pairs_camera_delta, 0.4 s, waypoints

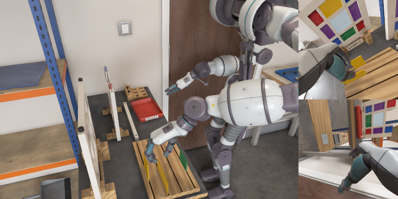R 189 -75 1615, -42 30 86, -78 36 -51, 119, tips 21 -14 152, 30 130 154, 6 130 154. L 43 221 872, -6 85 52, 96 -9 25, 32, tips 30 -31 154, 30 -83 155, 6 -84 155. Base. Camera 774, -4 -85 -53

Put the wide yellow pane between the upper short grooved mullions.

R: position x=+1 y=+0 z=+0 rotation rx=+0.0 ry=+0.0 rz=+0.0 thumb thumb_x=+0 thumb_y=+0 thumb_z=+0 index index_x=+0 index_y=+0 index_z=+0 middle middle_x=+0 middle_y=+0 middle_z=+0 | L: position x=+10 y=+40 z=+7 rotation rx=-0.1 ry=-0.1 rz=-0.1 grip=+1 thumb thumb_x=+1 thumb_y=+0 thumb_z=+0 index index_x=+0 index_y=+0 index_z=+0 middle middle_x=+0 middle_y=+0 middle_z=+0 | base forward=-1 left=+0 turn_left=+0.0
